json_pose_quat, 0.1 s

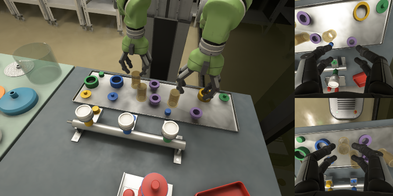R 370 -34 101, 0 0 -100, -2 100 0, 40, tips 18 -28 147, 18 28 146, -18 28 146, -18 -28 146. L 459 199 146, 0 0 -100, 6 100 0, 60, tips 19 38 147, 18 -38 147, -18 -38 147, -18 38 147. Base. Camera 852 132 518, -63 -14 -76, -27 96 4
{"right": {"position": [0.370, -0.034, 0.101], "rotation": [0.002, 0.010, -1.000, 0.000], "gripper": 0.040, "thumb": [0.018, -0.028, 0.147], "index": [0.018, 0.028, 0.146], "middle": [-0.018, 0.028, 0.146], "ring": [-0.018, -0.028, 0.146]}, "left": {"position": [0.459, 0.199, 0.146], "rotation": [0.002, 0.028, 1.000, 0.001], "gripper": 0.060, "thumb": [0.019, 0.038, 0.147], "index": [0.018, -0.038, 0.147], "middle": [-0.018, -0.038, 0.147], "ring": [-0.018, 0.038, 0.147]}, "base": [0.000, 0.000, 0.000]}

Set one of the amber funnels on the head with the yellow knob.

{"right": {"position": [0.370, -0.034, 0.093], "gripper": 0.039, "thumb": [0.018, -0.025, 0.147], "index": [0.018, 0.026, 0.146], "middle": [-0.018, 0.025, 0.146], "ring": [-0.018, -0.025, 0.146]}, "left": {"position": [0.459, 0.200, 0.146], "rotation": [0.003, 0.028, 1.000, 0.002], "index": [0.018, -0.038, 0.146], "ring": [-0.018, 0.037, 0.146]}}
